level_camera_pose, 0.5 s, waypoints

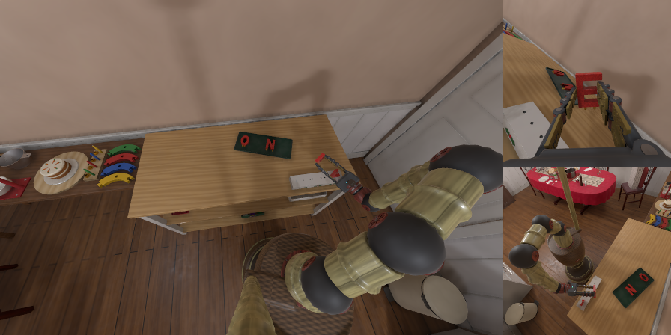R 368 746 451, -61 4 79, 65 -55 53, 43. Base. Camera 1728, 0 87 49, 100 0 0
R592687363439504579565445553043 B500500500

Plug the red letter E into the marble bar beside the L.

R601701354480507598598495520033
